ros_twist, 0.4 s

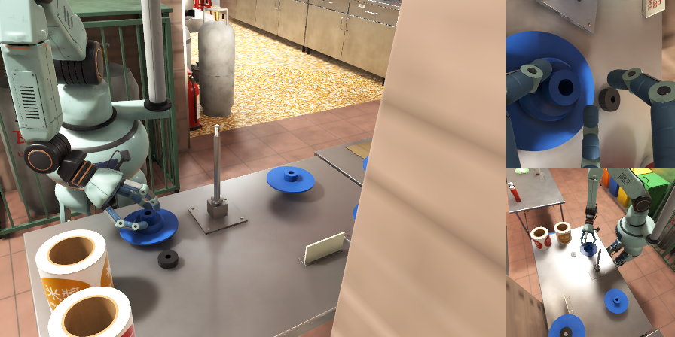R 362 138 76, 25 76 -60, 94 -5 33, 56, tips 0 -51 147, 24 14 147, -24 14 147. Camera 1162 130 659, -82 27 -51, 29 96 4

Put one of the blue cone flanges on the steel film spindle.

twist: {linear: {x: 0.001, y: -0.005, z: -0.005}, angular: {x: 0.03, y: 0.09, z: -0.07}}
gripper: {position: 0.044}
thumb: {thumb_x: 0.000, thumb_y: 0.000, thumb_z: 0.000}
index: {index_x: -0.014, index_y: -0.008, index_z: 0.000}
middle: {middle_x: 0.014, middle_y: -0.008, middle_z: 0.000}
